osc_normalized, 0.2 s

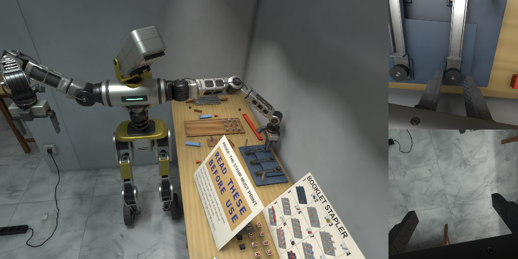R 317 -340 421, 0 0 -100, 0 100 0, 110. L 139 733 63, 0 1 -100, -99 14 0, 31. Base. Camera 1096 109 1009, -77 14 -63, 15 99 4

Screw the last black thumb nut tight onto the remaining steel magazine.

[0.000, 0.000, 0.000, 0.000, 0.000, 0.000, -1.00, -0.001, 0.001, -0.014, -0.010, -0.008, 0.611, 0.44, 0.000, 0.000, 0.000]
